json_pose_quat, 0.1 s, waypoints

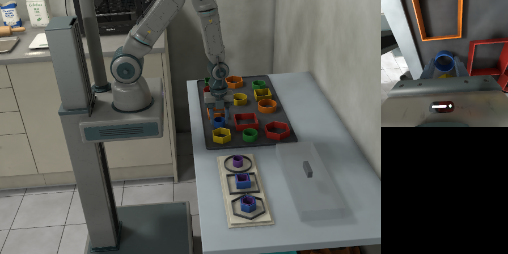R 391 0 31, -1 0 -100, 100 0 -1, 46. Base. Camera 255 -1524 949, 1 85 -52, 100 -5 -6
{"arm": {"position": [0.391, 0.000, 0.031], "rotation": [0.000, -0.707, -0.707, 0.004], "gripper": 0.046}, "base": [0.000, 0.000, 0.000]}

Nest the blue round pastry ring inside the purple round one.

{"arm": {"position": [0.391, -0.010, 0.074], "rotation": [-0.001, -0.705, -0.709, 0.004], "gripper": 0.042}}
